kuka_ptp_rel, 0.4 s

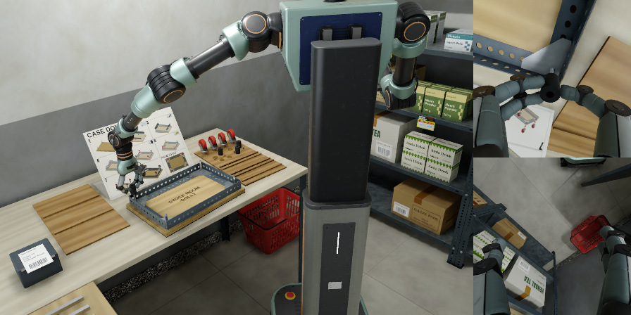R joints 20 10 89 10 -109 -90, 514 -299 222, 0 0 -100, 0 100 0, 126, tips 0 -75 146, 12 74 147, -12 74 147. L joints -38 64 47 106 -44 -90, 121 741 89, 5 1 -100, -85 52 -4, 17, tips 0 17 129, 12 -17 130, -12 -17 130. Torso joints 917. Base. Camera -1214 288 895, 89 2 -46, 0 -100 -6

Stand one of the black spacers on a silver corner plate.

L: PTP_REL {A1 4.20, A2 -2.25, A3 -3.42, A4 -3.06, A5 -1.39, A6 -1.65}
L: GRIP(15.8)
